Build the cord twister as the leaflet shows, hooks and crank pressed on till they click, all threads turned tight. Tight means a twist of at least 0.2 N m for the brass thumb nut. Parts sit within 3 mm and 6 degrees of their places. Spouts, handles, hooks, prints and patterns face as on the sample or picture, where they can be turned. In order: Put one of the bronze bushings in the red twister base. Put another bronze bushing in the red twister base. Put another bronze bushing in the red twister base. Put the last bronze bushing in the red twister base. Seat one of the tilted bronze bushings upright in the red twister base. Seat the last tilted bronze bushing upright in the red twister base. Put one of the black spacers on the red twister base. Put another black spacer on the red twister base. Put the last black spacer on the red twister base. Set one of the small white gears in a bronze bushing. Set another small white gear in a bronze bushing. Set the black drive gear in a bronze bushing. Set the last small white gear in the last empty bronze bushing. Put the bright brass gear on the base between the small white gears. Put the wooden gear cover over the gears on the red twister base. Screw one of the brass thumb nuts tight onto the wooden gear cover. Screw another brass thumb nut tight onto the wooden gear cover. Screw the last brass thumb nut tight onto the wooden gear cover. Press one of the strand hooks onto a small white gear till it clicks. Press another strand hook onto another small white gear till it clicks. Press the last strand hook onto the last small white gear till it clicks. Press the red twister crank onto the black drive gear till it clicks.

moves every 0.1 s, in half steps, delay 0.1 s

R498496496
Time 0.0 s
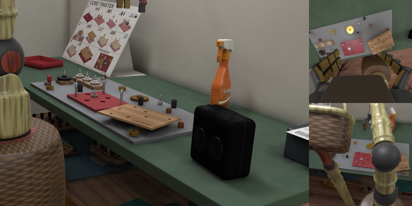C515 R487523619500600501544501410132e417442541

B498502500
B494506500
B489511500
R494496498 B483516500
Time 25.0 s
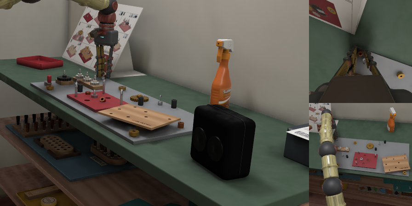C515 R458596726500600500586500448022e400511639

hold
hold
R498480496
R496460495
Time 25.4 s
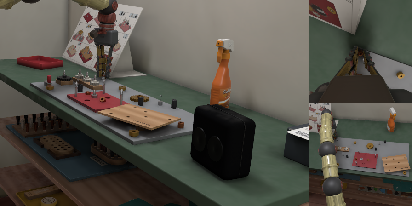C515 R458596726500600500586500448017e400511639

R497436493
R499422487
R503418471
R505428448500498500500
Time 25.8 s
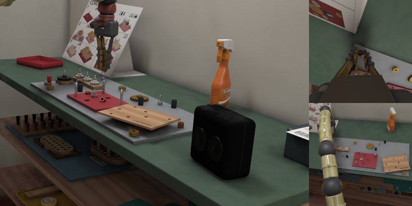C515 R458585725500600500586500448016e399507637

R508448423500494500500
R511468407500492500500
R511486400499492502500
R512494398499492502500
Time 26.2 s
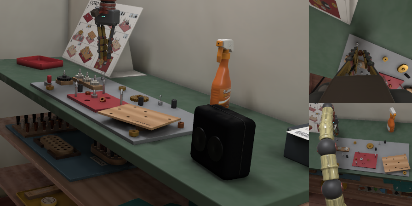C515 R460574711500600500587500451016e397489626

R511498400499492502500
R512496398500492500500
R511494397498490499500
R511494397497490501500
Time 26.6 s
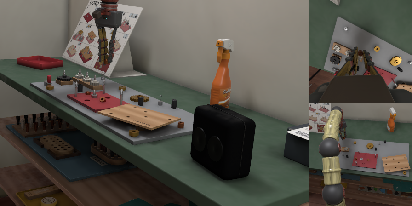C515 R463574689500600501590500457016e395476612

R512494398499492502500
R514496399500492500500
R512496398498492499500
R512496398497492501500
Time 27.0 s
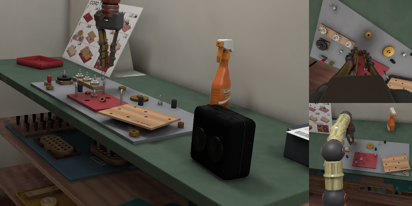C515 R466574667500600501593500463016e393468599

R511498400499490502500
R511504404500490500500
R509522417498494499500
R507540435498494499500
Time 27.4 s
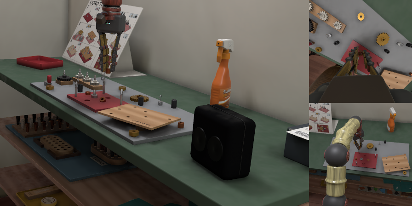C515 R469574646500600501595501470016e391462588

R505552460
R501554477
R501546488
R499532494500500500500
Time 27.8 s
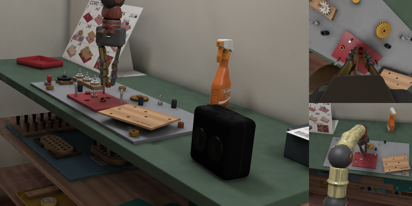C515 R470585637500600500596500472016e394464586

R496514495
hold
hold
R499496497
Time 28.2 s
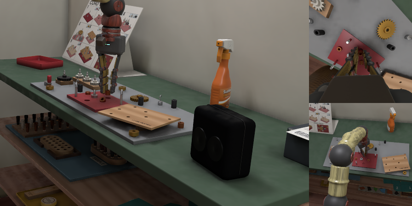C515 R470590636500600500596500472016e395465587

hold
R500502500
R500504500
R499506497
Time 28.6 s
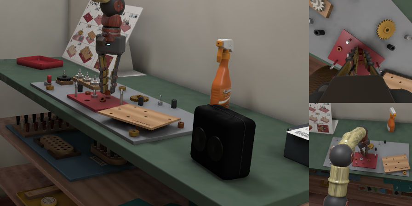C515 R470591636500600500596500472016e395466587

R498506496
R498506496
R499504497
R499506497
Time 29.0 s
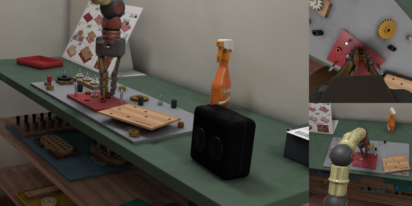C515 R470593636500600500596500472016e396466588

R499506497
R498506496
R498506496
R498502496
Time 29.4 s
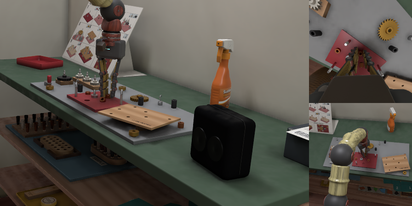C515 R470594637500600500596500472016e397467588

hold
hold
R498496496500500500510
R498492496
R498472496
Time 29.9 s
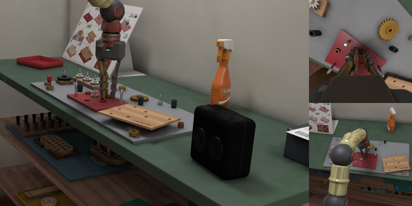C515 R470595636500600500596500472016e397467588

R499450494
R505428484
R513418470500502500540
R525432444500508500540
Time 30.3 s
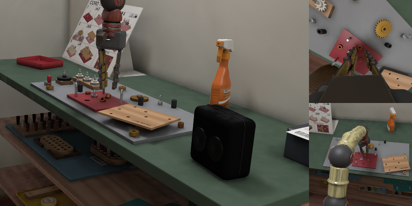C515 R471584634500600500596500472029e394464586

R536458421499514502540
R545480407499518502540
R546494401500520500540
R543500399500520500540
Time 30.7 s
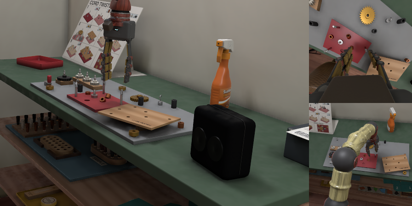C515 R479576617500600500592501462061e394461578

R542498401498518499540
R542496401498518499540
R542496401498518499534
R545500400498520499500
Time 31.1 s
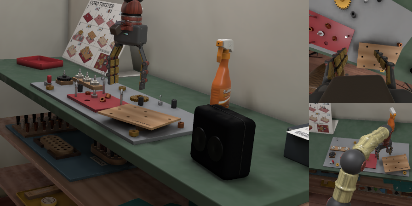C515 R488576596499600501586501449097e398461570

R543506406498518499500
R534524424498514499500
R522542445498510499500
R510546471
